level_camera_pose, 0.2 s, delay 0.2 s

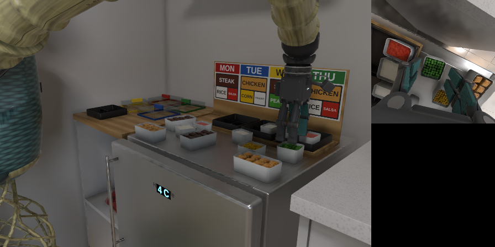R 275 238 745, 1 100 0, -62 1 -79, 66. Base. Camera 315, 0 27 96, 100 1 0
R569560436501600500438501421066 B500500500

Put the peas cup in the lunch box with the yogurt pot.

R569567436501600501438501422066
